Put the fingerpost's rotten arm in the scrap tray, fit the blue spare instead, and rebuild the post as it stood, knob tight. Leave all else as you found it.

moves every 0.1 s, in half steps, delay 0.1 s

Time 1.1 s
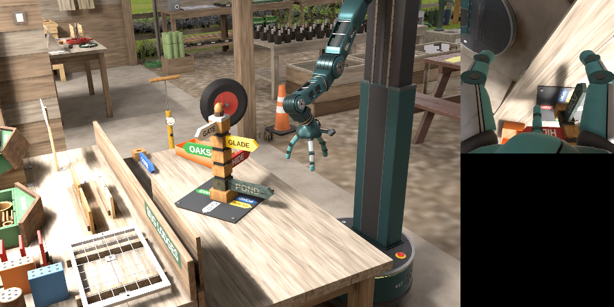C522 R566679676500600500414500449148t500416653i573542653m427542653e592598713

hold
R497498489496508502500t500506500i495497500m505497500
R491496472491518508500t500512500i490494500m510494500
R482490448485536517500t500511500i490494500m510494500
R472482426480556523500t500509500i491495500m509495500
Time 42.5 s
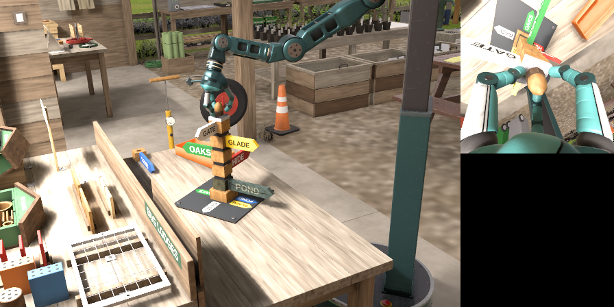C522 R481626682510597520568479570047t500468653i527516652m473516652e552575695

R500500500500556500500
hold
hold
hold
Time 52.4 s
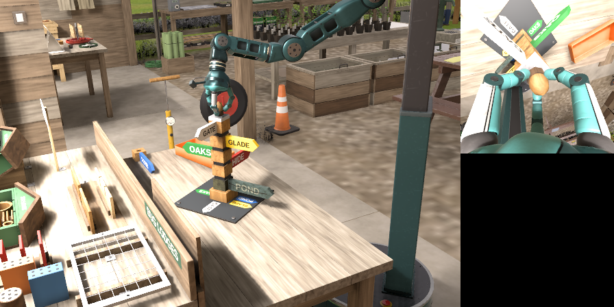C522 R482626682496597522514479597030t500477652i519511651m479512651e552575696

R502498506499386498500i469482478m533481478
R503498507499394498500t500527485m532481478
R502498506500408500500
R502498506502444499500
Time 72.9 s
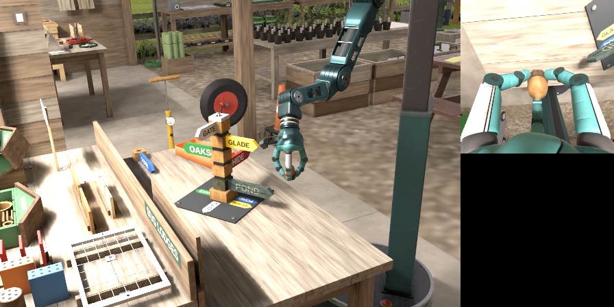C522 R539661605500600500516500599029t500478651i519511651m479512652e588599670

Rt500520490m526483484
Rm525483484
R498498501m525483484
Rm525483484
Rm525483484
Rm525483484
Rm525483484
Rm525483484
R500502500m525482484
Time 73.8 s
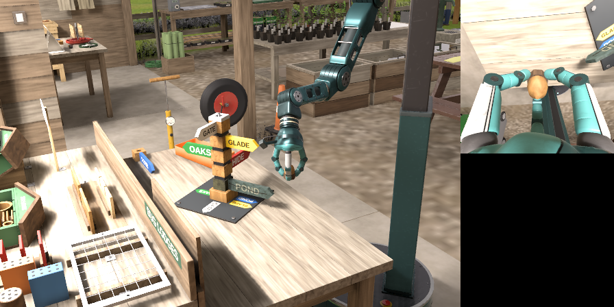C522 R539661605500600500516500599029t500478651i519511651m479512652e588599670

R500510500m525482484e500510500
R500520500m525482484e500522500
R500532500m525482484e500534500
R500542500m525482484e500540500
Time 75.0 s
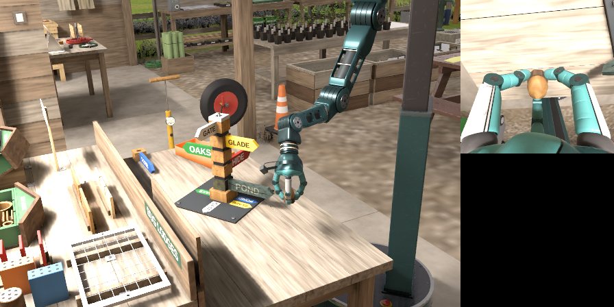C522 R539684605500600500516500599029t500478651i519511651m479512652e587618670

R501540502m525482483e500540500
R500536500m525482483e500540500
R500536500m525482483e500540500
R500538500m525482483e500540500
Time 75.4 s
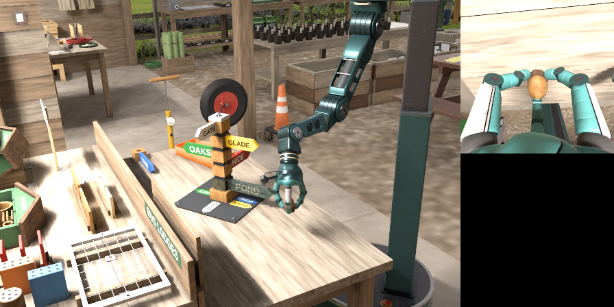C522 R539691605500600500516500599029t500478651i519511651m479512652e587627670

R500542500m525482483e500540500
R500540500m525482483e500540500
R500538500m525481483e500540500
R500538500m525481483e500540500
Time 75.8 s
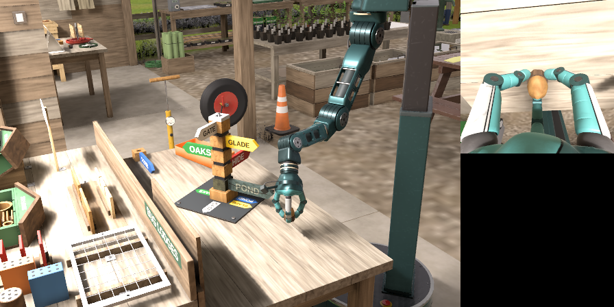C522 R539701605500600500516500599029t500478651i519511651m479512652e587636670

R500534500t499520490m525481483e500540500
R500526500t499520490m525481483e500542500
R501516502t499520490m525481483e500530500
R501508502t499520490m525481483
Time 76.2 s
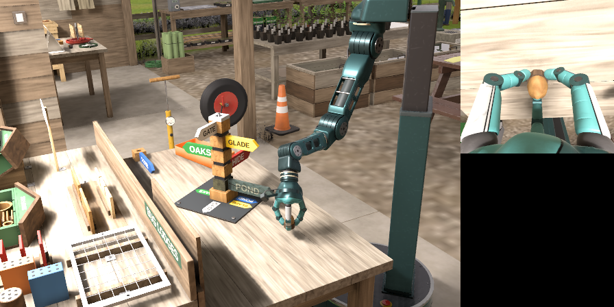C522 R539708605500600500516500599029t500478651i519511651m479512652e587645670

Rt499520490m525481483
Rt499520490m525481484
R500500500t499520490m525481484
Rt499520490i478487488m525481483
R500504500t499520490m525481483
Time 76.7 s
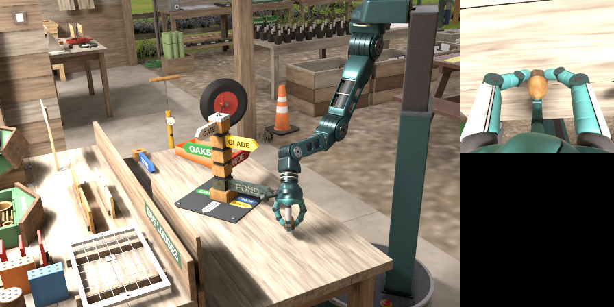C522 R539708605500600500516500599029t500478651i519511651m479512652e588646670

R500514500t499520490m525481483
R500524500t499520490m525481484
R500530500t499520490m525481484
R502530499t499520490m525481484
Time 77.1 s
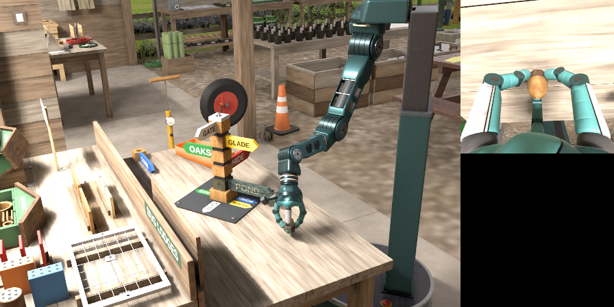C522 R539710605500600500516500599029t500478651i519511651m479512652e587646670

R500526500t499520490i478488488m524481483
R500518500t499520490m524481483
Rt499520490m524481483
Rt499520490m525481484
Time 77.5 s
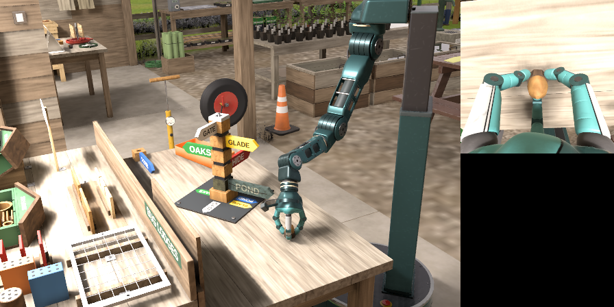C522 R539717605500600500516500599029t500478651i519511651m479512652e587645669

Rt499520490m525481483
Rt499520490m525481483
Rt500514494i485492493m517487490
Rt500503499i496498499m504497499
Rt500499500i501500500m499500500
Rt500499500i501501500
Rt500499500i501501500m499501500
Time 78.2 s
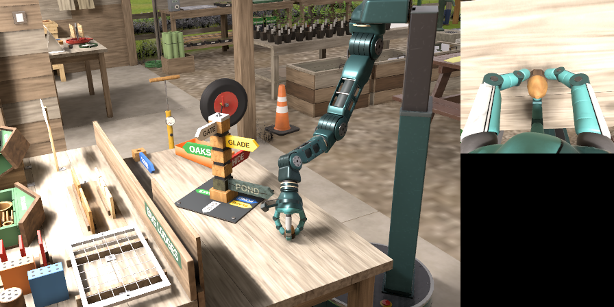C522 R539717605500600500516500599033t500476652i521512652m477513652e587645669

Rt500498500i502501500m499501500
Rt500493500i506504500m495503500
Rt500492500m494504500
Ri505503500m496502500
hold
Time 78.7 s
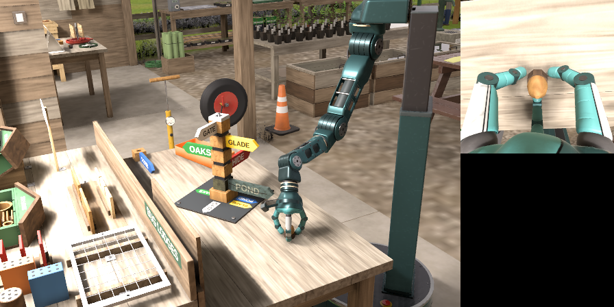C522 R539717605500600500516500599046t500469652i526515652m472516652e587645669

R500494500
R500476500
R498456501
R493440503502496506500
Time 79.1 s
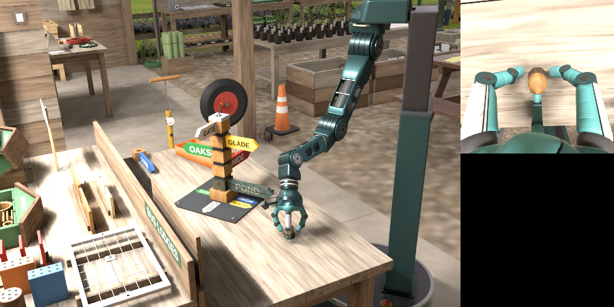C522 R539713605500600500516500599049t500467652i528516652m471517652e587645669

R475432508504486516500
R442434517507466538500
R413438524512450556500
R403436526516446562500
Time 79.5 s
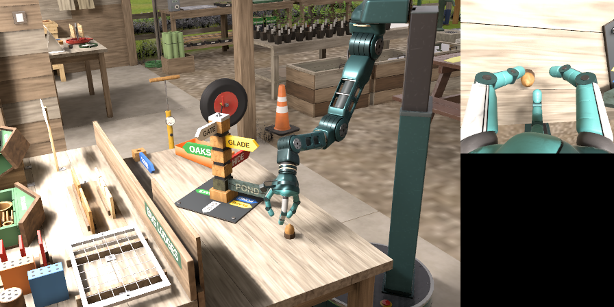C522 R529699608479598502498498600049t500467652i528516652m471517652e588647671

R401428522518448562500
R407422520520448561500
R413416520522448560500
R421410519524450559500
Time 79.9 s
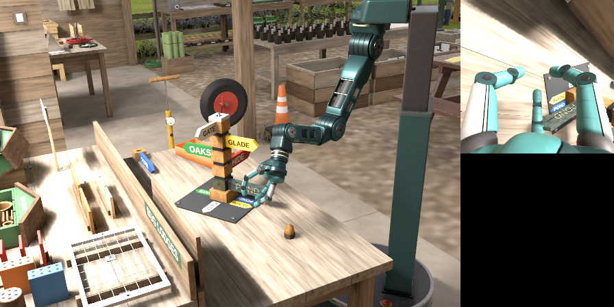C522 R510685612442581498468479593049t500467652i528516652m471517652e586647673

R425404517526450560500
R431400517531450561500
R438396518534450562500
R448392521538448562500
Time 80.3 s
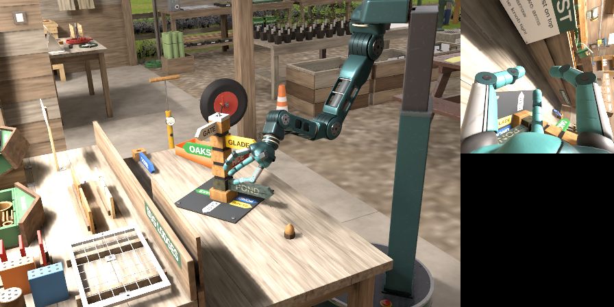C522 R492663615415550483454445569049t500467652i528516652m471517652e583646676

R458394523542448561500
R467398526545448559500
R477404529549450558500
R487412533554450558500
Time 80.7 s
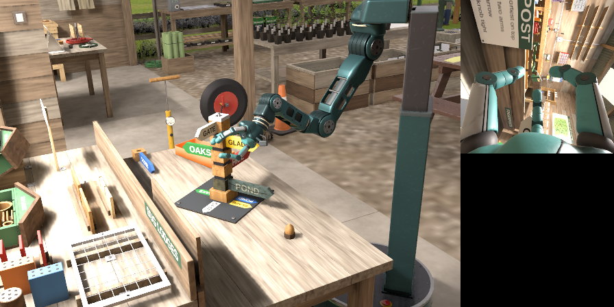C522 R482637621412515455472407525049t500467652i528516652m471517652e578645680

R497422540557450555500
R504434548559452552500
R510446556563454550500
R513460566566454547500
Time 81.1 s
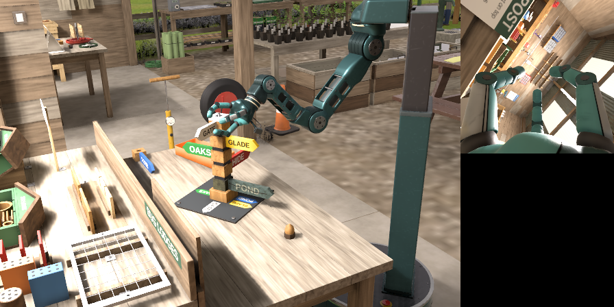C522 R482620630430508429511403478049t500467652i528516652m471517652e572642685

R517470575568456541500
R522480588571456538500
R527490599574458535500
R529500609577460530500
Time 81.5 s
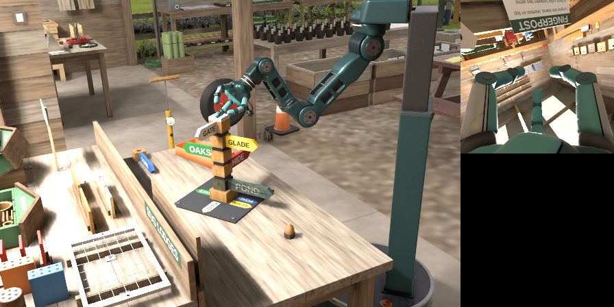C522 R487615647450530419550434445049t500467652i528516652m471517652e565639693

R529506615574460524500
R526514619572464518500
R522522614568468514500
R512538599564470509500
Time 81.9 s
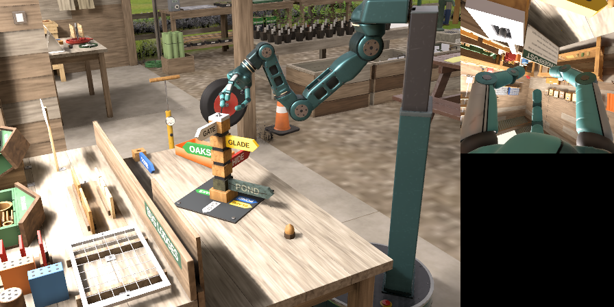C522 R493618673463564433575478438049t500467652i528516652m471517652e560635702

R502548575552476505500
R494548533531486503500
R489538500
R493522492
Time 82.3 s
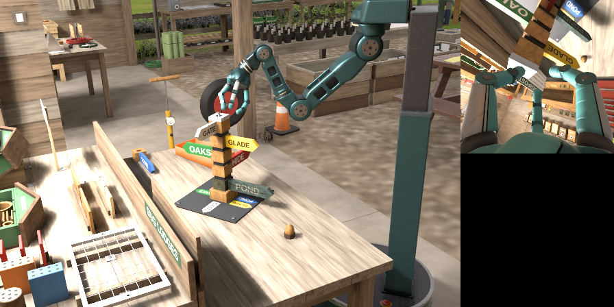C522 R494627686469581450584499446049t500467652i528516652m471517652e561636706

hold
R502500499500500500500t500499501i501500501
hold
Rt500483500i490494500m510494500
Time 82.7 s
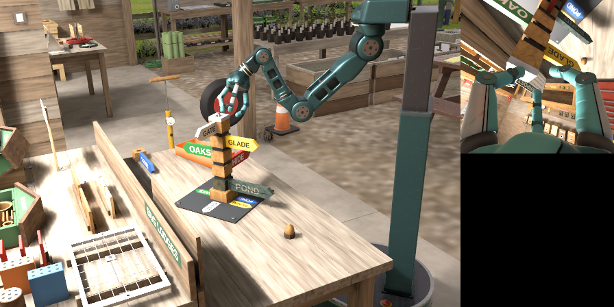C522 R493629686469582451584500446049t500467652i528516652m471517652e562637706

Rt500471501i490494500
Rt500471500
Rt500471497
Rt500476496
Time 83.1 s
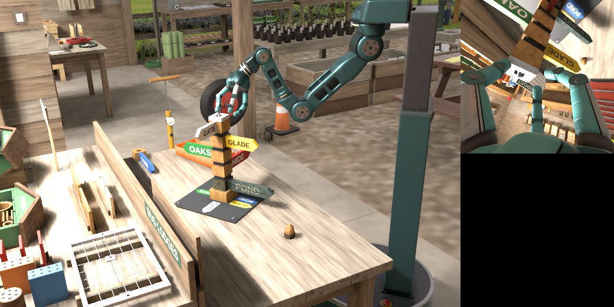C522 R493629685469582451584500446054t500439653i520511653m481511652e562637705

Rt500488499
R500500500t500497501
Rt500499502
hold
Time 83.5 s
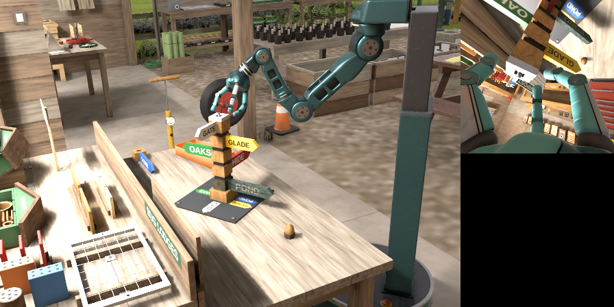C522 R493629685469582451584500446064t500422651i519511653m481511652e562637705

hold
hold
R495512493
R490522487
R489530483
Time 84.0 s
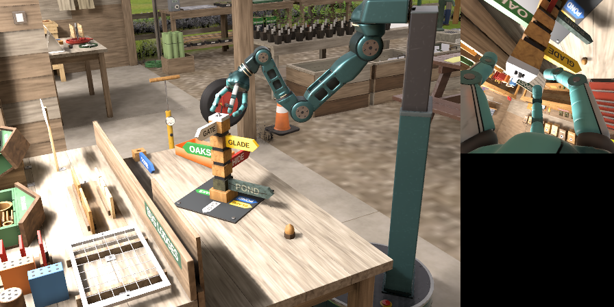C522 R492630685469582451584500446066t500420652i519511653m481511652e562638705

R488532481
R488532481
R490528485
R487522490
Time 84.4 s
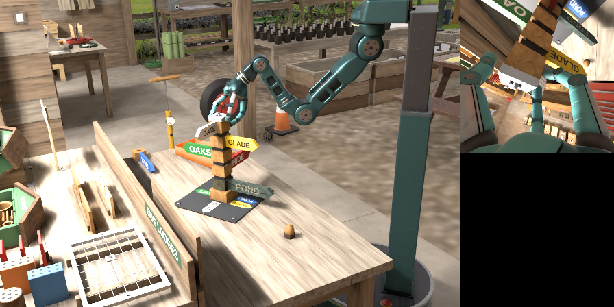C522 R490637681469582451584499446066t500420652i519511653m481511652e565640703

R487516494
R493508499
hold
hold
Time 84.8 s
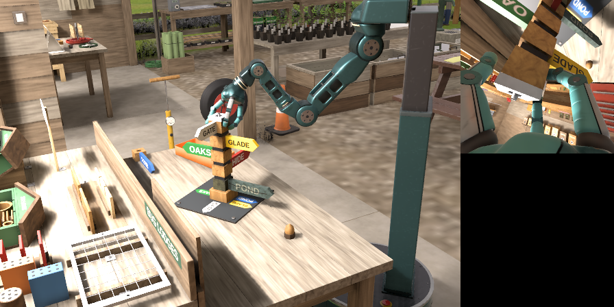C522 R487641679469582451584499446066t500420652i519511653m481511652e566641702

Rt500511501i493496500m507496500
Rt500532504
Rt500534503i492496500m508495500
Rt500531499i490494498m510494499
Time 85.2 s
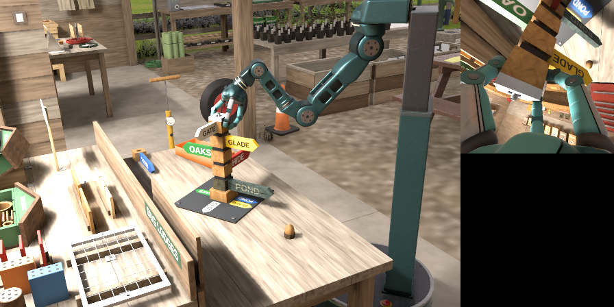C522 R488641679469582451584500446049t500438655i516509654m485509653e566641702

Rt500534497i487493496m512493497
Rt500534496i484491493m515491494
Rt500534496i483490491m516491491
Ri484491491m515492492
Rm513492493
hold
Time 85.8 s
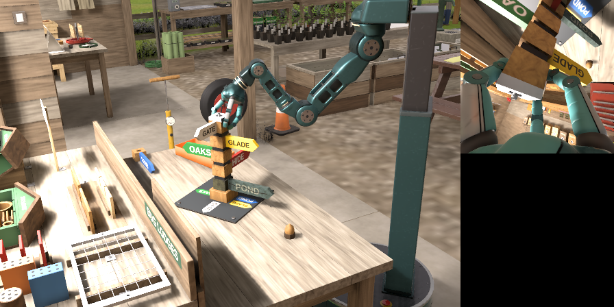C522 R488641680469582451584499446046t500440655i515509655m485509655e566641703

hold
R500480500
R499458498
R497434499
R500422500
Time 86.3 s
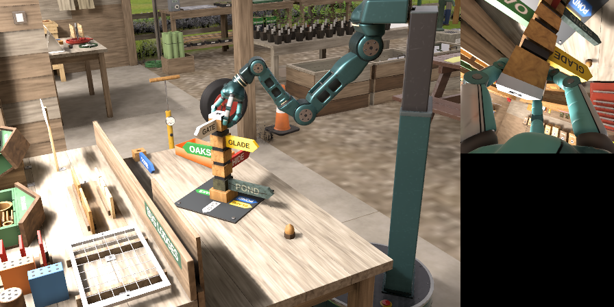C522 R488638680470582451584499446047t500440655i515509655m485509655e563639702

R500430500
R498446501501500502500
R498468501
hold
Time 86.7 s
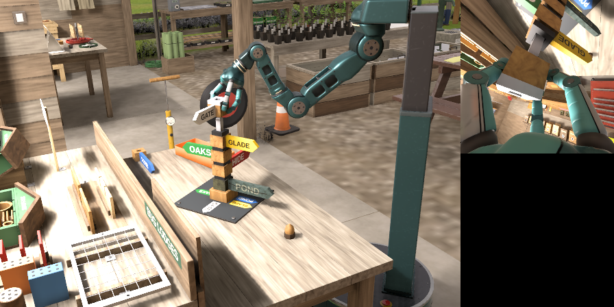C522 R487623679469582452584500446047t500440655i515509655m485509655e556631701

hold
hold
R509488490500502500500
R516480476500504500500
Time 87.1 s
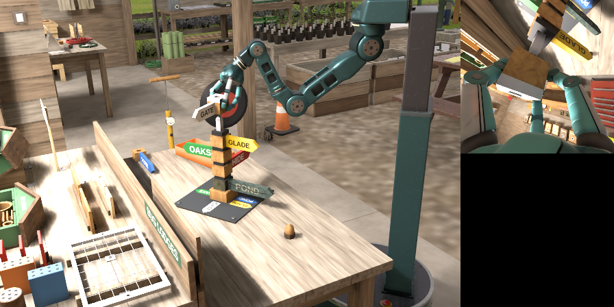C522 R487622679469582452584500446047t500440655i515509655m485509655e556630701

R528486457498506501500
R541502441498508501500
R548524427500512500500
R551542417500516500500
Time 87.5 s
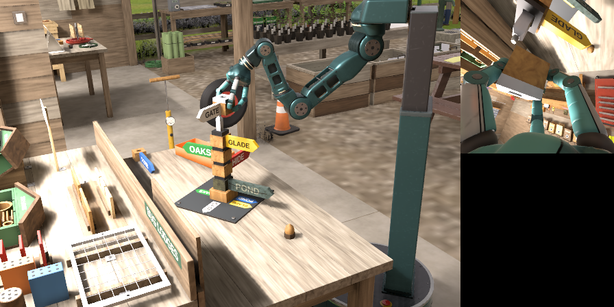C522 R494621669466582453581499441047t500440655i515509655m485509655e557631694

R552560415500518500500
R550572415500518500500
R546582421500518500500
R542590427499520498500
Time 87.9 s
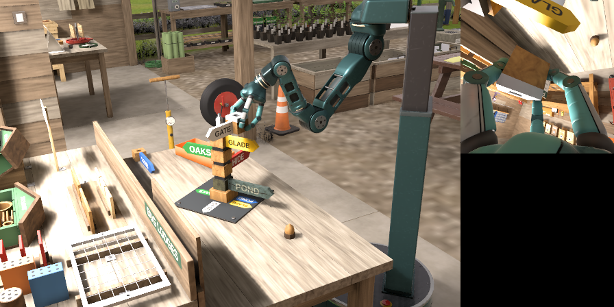C522 R504633653461582457573499432047t500440655i515509655m485509655e571641682

R539598435497520499500
R534602439498518501500
R528606446500518500500
R524610452500518500500
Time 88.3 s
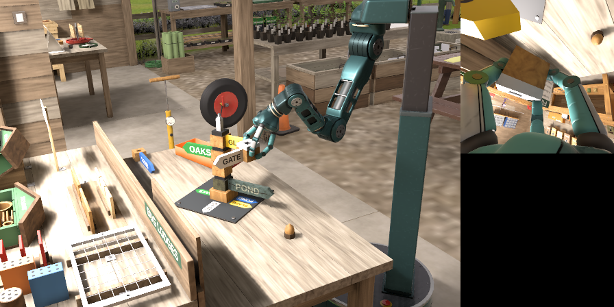C522 R513657636455582464561498421047t500440655i515509655m485509655e587650678

R520612458498518501500
R516614464498518501500
R513618469500516500500
R511618474500514500500
